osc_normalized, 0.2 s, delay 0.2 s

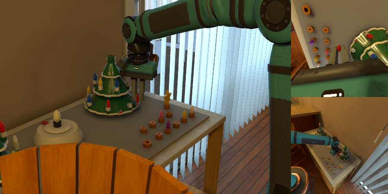R 688 -27 103, 0 0 -100, 85 53 0, 12. Camera -260 656 613, 73 -55 -40, -59 -80 2

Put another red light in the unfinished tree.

[0.213, -0.080, 0.089, 0.002, 0.002, -0.481, 0.84]
